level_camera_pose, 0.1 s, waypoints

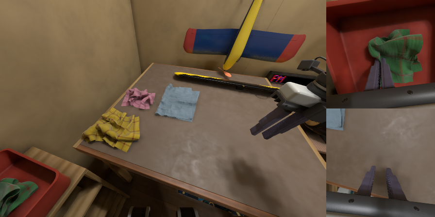R 323 310 197, -17 99 4, 95 17 -27, 29. L -519 424 25, 5 100 -2, 95 -5 -31, 4. Base. Head 0 45. Camera 1231, 0 71 71, 100 0 0
R581577299483599504595517473029 L370606256505600498595495469004 B500500500 E500500

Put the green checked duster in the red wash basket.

R581577299483598504595517473029 L367606257505600498595494469032 E501500
